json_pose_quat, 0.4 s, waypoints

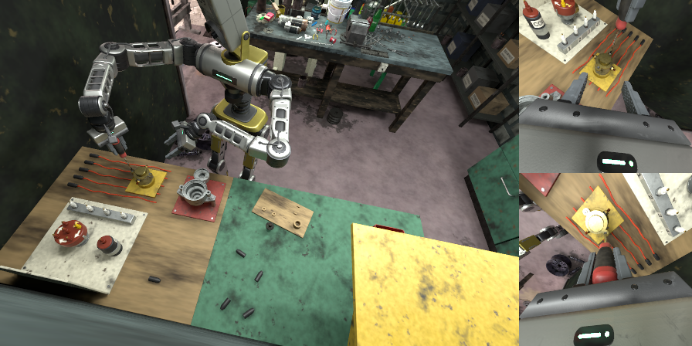R 545 -199 236, 1 0 -100, 98 -20 1, 29. L 439 -58 216, 53 -58 -62, -73 -68 0, 62. Base. Camera 835 490 996, -52 -19 -83, -47 88 9
{"right": {"position": [0.545, -0.199, 0.236], "rotation": [0.003, 0.774, 0.633, 0.003], "gripper": 0.029}, "left": {"position": [0.439, -0.058, 0.216], "rotation": [0.176, 0.824, -0.359, 0.401], "gripper": 0.062}, "base": [0.000, 0.000, 0.000]}

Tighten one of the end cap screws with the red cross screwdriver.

{"right": {"position": [0.545, -0.197, 0.234], "rotation": [0.003, 0.972, 0.236, 0.003], "gripper": 0.000}}
